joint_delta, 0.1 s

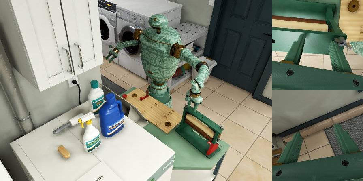R joints -51 19 50 127 -129 46 -29, 240 -531 875, 74 -16 -65, -21 -98 1, 62. L joints 107 72 -90 55 -136 124 -75, 452 639 1063, -1 -1 -100, -26 -97 1, 46. Torso joints 327. Base. Camera 1541 1156 2098, -57 -55 -61, -70 71 1

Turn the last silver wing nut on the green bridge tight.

R500500500500501500499500 L492461505480503492522499 B500500500
